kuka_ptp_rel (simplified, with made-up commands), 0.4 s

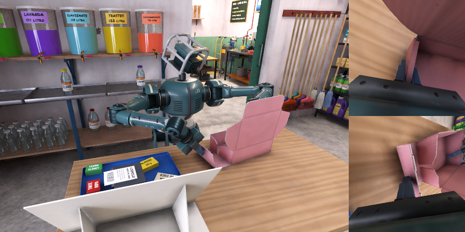R joints 96 39 -92 87 126 -68 34, 499 -74 906, -9 62 -78, -11 77 63, 0. L joints 103 66 -99 120 73 -78 65, 476 289 877, 44 7 -90, 16 -99 0, 9. Torso joints 254. Base. Camera 1210 -424 1429, -87 27 -40, 30 95 0

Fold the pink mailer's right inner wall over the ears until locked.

R: PTP_REL {A1 -0.55, A2 -1.80, A3 -3.54, A4 0.99, A5 -2.91, A6 3.34, A7 1.19}
R: GRIP(2.8)
L: PTP_REL {A1 -0.07, A2 0.00, A3 -0.05, A4 0.05, A5 -0.10, A6 0.06, A7 0.07}
L: GRIP(5.6)
